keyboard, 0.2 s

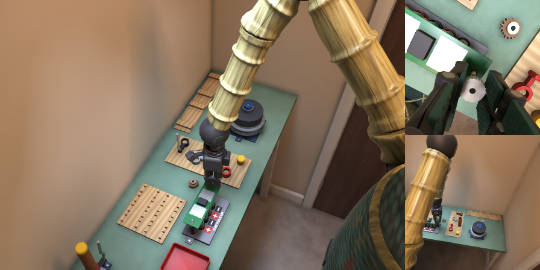R 31 1059 722, 0 100 0, 19 0 98, 23. Base. Camera 1195, 0 76 65, 100 0 0

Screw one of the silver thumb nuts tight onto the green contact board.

> a2 f4 x10
